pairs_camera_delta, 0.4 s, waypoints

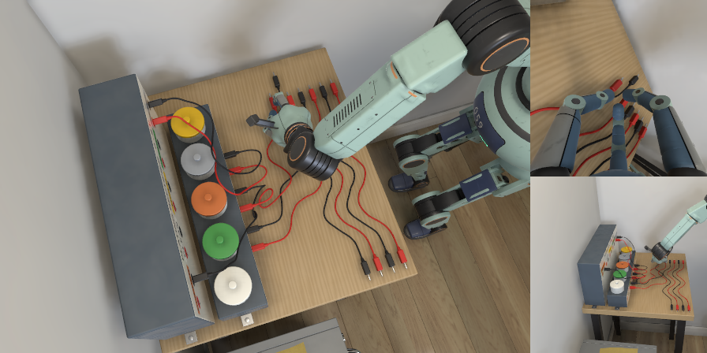R 32 -154 1089, -23 -47 85, 71 -68 -18, 15, tips 0 -16 147, 14 8 147, -14 8 147. Camera 1026, -2 -33 -94

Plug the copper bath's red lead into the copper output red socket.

position x=-10 y=-24 z=+29 rotation rx=+0.7 ry=+0.1 rz=+0.7 grip=+1 thumb thumb_x=+0 thumb_y=+0 thumb_z=+0 index index_x=+0 index_y=+0 index_z=+1 middle middle_x=+0 middle_y=+0 middle_z=+1
